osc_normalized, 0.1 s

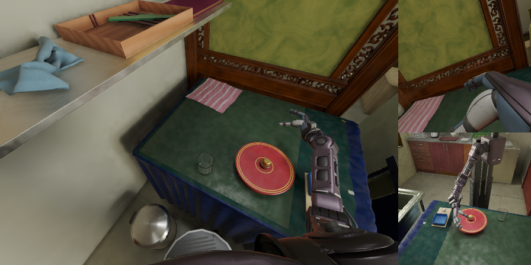R 540 -476 228, 76 49 -42, 57 -82 8, 81, tips 13 -11 103, 20 89 104, 5 90 105, -9 33 56, -18 33 50. Base. Camera 125 -15 724, 62 -9 -78, -15 -99 0

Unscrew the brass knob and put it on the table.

[0.030, 0.001, -0.035, 0.018, 0.153, 0.047, -1.00, 0.000, 0.000, 0.000, 0.000, 0.000, 0.000, 0.000, 0.000, 0.000, 0.000, 0.000, 0.000, 0.000, 0.000, 0.000, 0.000, 0.000, 0.000]
